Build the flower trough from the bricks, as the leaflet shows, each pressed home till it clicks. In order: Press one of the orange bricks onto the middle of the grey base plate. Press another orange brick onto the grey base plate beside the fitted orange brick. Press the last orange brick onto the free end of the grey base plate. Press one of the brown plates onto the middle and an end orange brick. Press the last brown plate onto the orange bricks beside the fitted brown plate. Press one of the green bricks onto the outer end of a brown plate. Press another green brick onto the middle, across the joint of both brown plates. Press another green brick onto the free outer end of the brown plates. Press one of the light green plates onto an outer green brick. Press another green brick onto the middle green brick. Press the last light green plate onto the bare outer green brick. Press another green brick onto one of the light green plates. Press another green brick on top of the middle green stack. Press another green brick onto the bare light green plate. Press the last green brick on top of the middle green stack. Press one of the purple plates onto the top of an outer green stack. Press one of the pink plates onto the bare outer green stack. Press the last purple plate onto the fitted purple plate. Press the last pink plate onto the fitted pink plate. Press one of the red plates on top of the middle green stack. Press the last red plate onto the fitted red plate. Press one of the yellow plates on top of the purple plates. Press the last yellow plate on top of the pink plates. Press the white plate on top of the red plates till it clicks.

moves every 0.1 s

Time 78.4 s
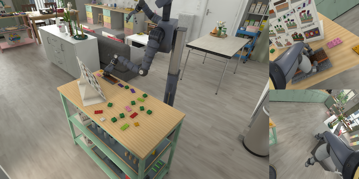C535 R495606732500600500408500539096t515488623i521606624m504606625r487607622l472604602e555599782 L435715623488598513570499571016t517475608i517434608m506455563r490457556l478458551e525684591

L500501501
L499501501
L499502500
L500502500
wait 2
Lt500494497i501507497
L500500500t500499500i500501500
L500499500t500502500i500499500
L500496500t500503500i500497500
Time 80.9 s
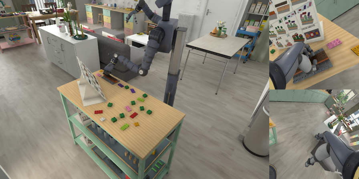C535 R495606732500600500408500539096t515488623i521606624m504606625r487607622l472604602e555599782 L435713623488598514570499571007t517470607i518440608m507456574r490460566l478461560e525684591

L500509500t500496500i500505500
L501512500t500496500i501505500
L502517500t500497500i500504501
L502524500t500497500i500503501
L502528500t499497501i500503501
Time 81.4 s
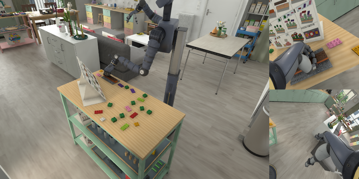C535 R496606732500600500408500538096t515488623i521606624m504606625r487607622l472604602e555599782 L434716623485598514570500571000t518465605i519447605m507456574r490460566l478461560e526684591

L503530500t499497502
L503530501t499498503
L504528501t498499504i499500505
L504521502t498499504i499499505
L503512502
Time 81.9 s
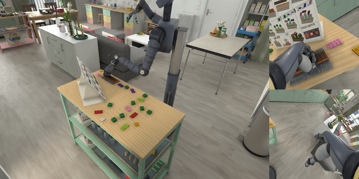C535 R496606732500600500408500539096t515488623i521606624m504606625r487607622l472604602e555599782 L434716623485598514570500571000t519460604i520448604m507456574r490460566l478461560e526684591

L503503502i499495504e498499499
L502495502t499498503
L502492501t499497501
L501492501t500499499i500501500m500500499
L501495500t501496497i501507498m500500497r500499498l501500498
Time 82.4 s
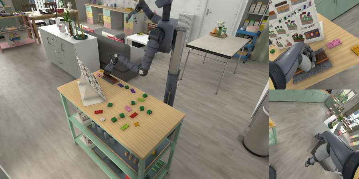C535 R495606732500600500408500539096t515488623i521606624m504606625r487607622l472604602e555599782 L435713624488598514570499571000t518458606i519444607m507456574r490460566l478461560e525684591

Lt501492494i502510495r500500497l501500497
Lt501491494i502509495m500500497r500500497
Li501509495m500500497r500500497l501500497
L500499500t501492495i499508496l500500498
L500495500499500499500t500499500i497502498m500501500r500500499l500500499
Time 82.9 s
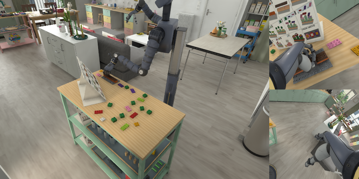C535 R495606732500600500408500539096t515488623i521606624m504606625r487607622l472604602e555599782 L435712623488598513570499571000t518457605i523449606m507456569r491460562l479460555e525684591

L501491499498500499500t499511501i496489501m500500503r500500502l500500502
L507490492498500498500t498521502i495479502m500500505
L515490482498501498500t499521501i497479501
L523491471498502498500t500513501r500500502l500500502
L530493464498502498500t500505500e525498466
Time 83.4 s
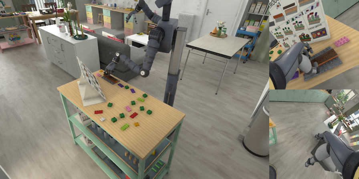C535 R495606732500600500408500538096t515488623i521606624m504606625r487607622l472604602e555599782 L443707614492599510572499570024t516480607i517426607m507456574r491460565l479461558e528684586

L532495462498502499500r499500502e529496463
L532496462498503499500t500501499l500500501e532493463
L532498463497503498500e534490464
L533499463497504498500
L534500464498504498500
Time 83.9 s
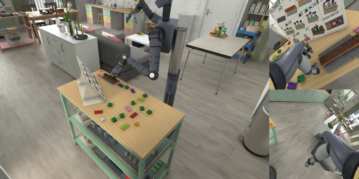C535 R495606732500600500408500538096t515488623i521606624m504606625r487607622l472604602e555599782 L461706594495600506576500565025t517481606i517425607m507456574r490460566l479461560e547679566

L536500465498504498500
L539501468497504498500
L540502472497504498500e546473475
L536502478498503498500e541473480
L531502484498502498500e534477487
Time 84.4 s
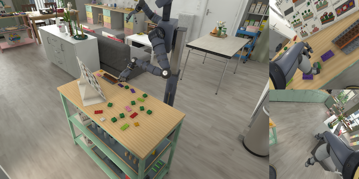C535 R495606732500600500408500538096t515488623i521606624m504606625r487607622l472604602e555599782 L481706579498600502580500560025t517481606i517425607m507456574r490460566l479461560e571666553

L523503489498502498500e525484493
L515503493498501499500e515490496
L508501497498500499500
hold
hold
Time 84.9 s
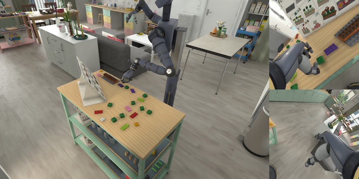C535 R495606732500600500408500539096t515488623i521606624m504606625r487607622l472604602e555599782 L487707577500600500581500559025t517481606i517425607m507456574r490460566l479461560e578661551

hold
Li499500501
Lt500502504i499497506m499500504
Lt503509513i501487515m498495523
Lt502519517i503477516m498472544
Lt499526512i505476509m501449543
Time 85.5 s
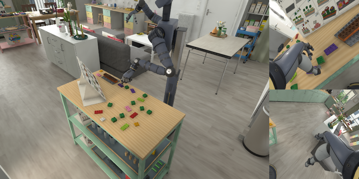C535 R495606732500600500408500538096t515488623i521606624m504606625r487607622l472604602e555599782 L487707577500600500581500559058t519496622i519402624m506443611r490460566l479461560e578661551

Lt499521504m502449526
Lt497510500i502496500m500467507
Lt498504499i503499500m500483500
Li503499500m500491499
hold
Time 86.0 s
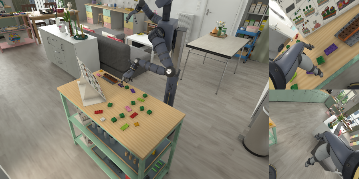C535 R495606732500600500408500539096t515488623i521606624m504606625r487607622l472604602e555599782 L487707577500600500581500559096t515512623i523395625m506395626r490460566l479461560e578661551

L500501500t500494501i501507501m500506499
L500503500t500489501i500512501m500512500
L500506500t500486501i500511500m500512500
L500512500t499488500m500512500
L501516500t499488500i500508499m500512500
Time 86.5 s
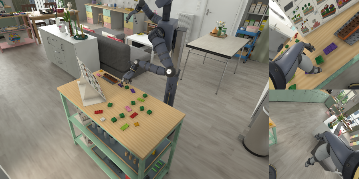C535 R495606732500600500408500539096t515488623i521606624m504606625r487607622l472604602e555599782 L487711577500600499581500559071t515496624i524409625m506410625r490460566l479461560e578662552

L501518500501500500500t500488500i500511500m500512500
L500517500t500495500i500512500m500505500
L500513500t500496500i500505500m500505500
L500507500t500497500i500503500
L500503500
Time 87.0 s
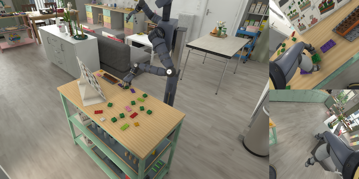C535 R495606732500600500408500539096t515488623i521606624m504606625r487607622l472604602e555599782 L487718577500600500581499559050t515486624i524421625m506421625r490460566l479461560e580663554

Lt501500500
Lt500496500i500503500m500503500
Lt500499500i500501500m500501500
Lt500495500i500505500m500505500
L500499500t500495500i500505500m500505500
Li500505500m500505500
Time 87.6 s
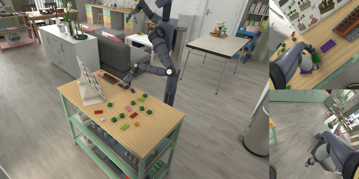C535 R495606732500600500408500539096t515488623i521606624m504606625r487607622l472604602e555599782 L487718577500600500581500559038t515480625i524427626m506427625r490460566l479461560e580663554

L500499500t500496500i500505500m500505500
Lt500496500i500505500m500505500
Lt500496500i500505500m500505500
Lt500495500i500506500m500505500
Lt500498500i500502500m500501500
Lt500488497i499505498m500505498r500500498l500500499
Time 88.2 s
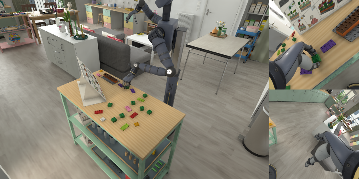C535 R495606732500600500408500539096t515488623i521606624m504606625r487607622l472604602e555599782 L487717577500600500581500559029t515477625i524433626m506433626r490460566l479461560e580663554

Lt501479494i499509497m500508496r500500497l500500497
Lt502475492i499512496m500511495l501500497
Lr500500497
Lt502476492i498513496m499512495r500500497l501499498
Lm499512496l501499498
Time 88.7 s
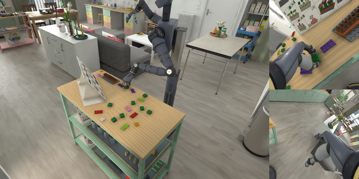C535 R495606732500600500408500539096t515488623i521606624m504606625r487607622l472604602e555599782 L487717577500600500581500559026t515474624i524434625m507433625r490460562l479460556e580663554

Lr500500497l500500498
Ll500500498
Lr500499497l500500498
hold
L500497500r500499498l500499498
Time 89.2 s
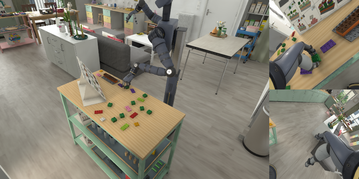C535 R495606732500600500408500539096t515488623i521606624m504606625r487607622l472604602e555599782 L487717577500600500581500559026t515474624i524434625m506433625r490459558l478460553e580663554

L499490501
L492485505e489502497
L478483514500499500500t503476492r500498499l500499499e472514502
L466484522500498500500e457525510
L460485527500497500500e447531519
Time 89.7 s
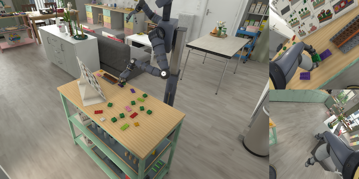C535 R495606732500600500408500539096t515488623i521606624m504606625r487607622l472604602e555599782 L477709584500600500579500561026t516474624i524434625m506433625r490458556l478458551e569668555

L458486531500495500500e442530527
L459488536500493500500e442527535
L463491538500493500500e446521539
L469493536500493500500
L476497528500495500500
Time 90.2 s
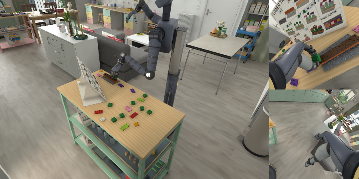C535 R495606732500600500408500539096t515488623i521606624m504606625r487607622l472604602e555599782 L458705600500600500572500569026t516474624i524434625m506433625r490457556l478458551e539681573

L488505515500497500500
L497510504
hold
L501502499
hold
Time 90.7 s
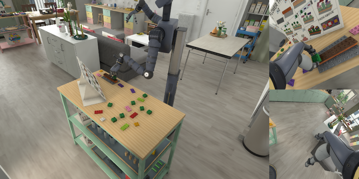C535 R495606732500600500408500538096t515488623i521606624m504606625r487607622l472604602e555599782 L455707604500600500570500571026t516474624i524434625m506433625r490457556l478458551e536683577

hold
hold
L499502500
L499503500499500501500
L499503500
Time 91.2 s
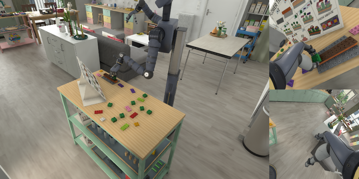C535 R495606732500600500408500539096t515488623i521606624m504606625r487607622l472604602e555599782 L454708604499600499570501571026t516474624i524434625m506433625r490457556l478458551e536683578

L500503500
hold
L501501499
L501501500
hold
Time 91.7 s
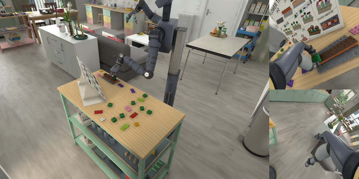C535 R495606732500600500408500539096t515488623i521606624m504606625r487607622l472604602e555599782 L455709604499600499570501571026t516474624i524433625m506433625r490457556l478458551e537683577

hold
L499501500
hold
hold
hold
L500504500t503466487i498518494m499517493
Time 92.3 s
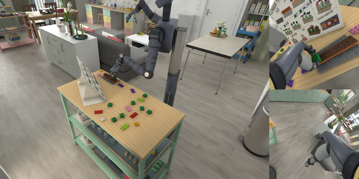C535 R495606732500600500408500539096t515488623i521606624m504606625r487607622l472604602e555599782 L454709604499600499570501571026t516474624i524434625m506434625r490457556l478458551e537683578

L501508500t504461483i497521493m499520491
L502512501t504460482i497522492
L502516501
L502516501t505460482
L502519501
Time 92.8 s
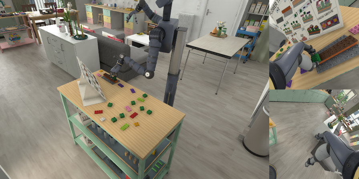C535 R496606732500600500408500538096t515488623i521606624m504606625r487607622l472604602e555599782 L455710604497600499570503571025t515473624i523434625m505434625r490457556l478458551e538683578

L502519501
L502519501
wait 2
L502514501
L502509500
L501505500e498499497
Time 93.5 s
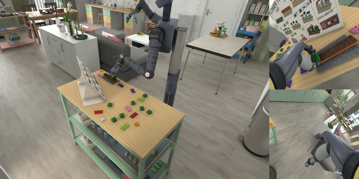C535 R495606732500600500408500539096t515488623i521606624m504606625r487607622l472604602e555599782 L454710604498600499570502571025t515474624i524434625m505434624r490457556l478458551e538683578

L501501500
L501501500
hold
hold
hold
L500501500500500499500t503468488i498516495m500515494
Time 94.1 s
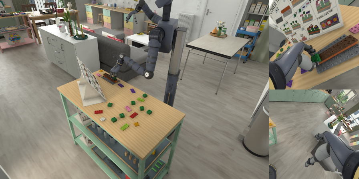C535 R495606732500600500408500539096t515488623i521606624m504606625r487607622l472604602e555599782 L455710604499600499570502571025t515474624i524434625m505434624r490457556l478458551e537683577

L500500500t501489498i499506499m500505499
L500496500t500501500i500499500m500499500
L501491499t500502500i500498500m500498500
L505484492t500502500i500497500m500497500
L512482483500499500500t500503499i500496500m500496500
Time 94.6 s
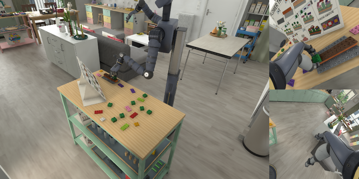C535 R495606732500600500408500539096t515488623i521606624m504606625r487607622l472604602e555599782 L455706603500600499570501571031t515477624i524432625m505432625r490457556l478458551e536682576

L521485470501497500500t500510499i500490500m500490500r500500503l501502503
L527491459501494500500t500508500m501492500r500501504l500501503
L529495454500492499500t500504500r500502507l501502505
L528497453500490499500m501498500l500501503e535488478
L526498452500487500500t500499500r500500503e534488482
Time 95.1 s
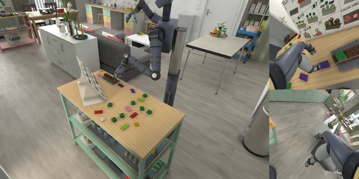C535 R495606732500600500408500538096t515488623i521606624m504606625r487607622l472604602e555599782 L469701582500600500561500579048t515485624i524422625m506422625r490459563l478460556e553678565

L524500451499484500500r500500502l500500502e531490489
L521502452499482500500r500500502e525493495
L518502453500481500500
L515503454500481499500r500500501l500500502
L514504456500481499500
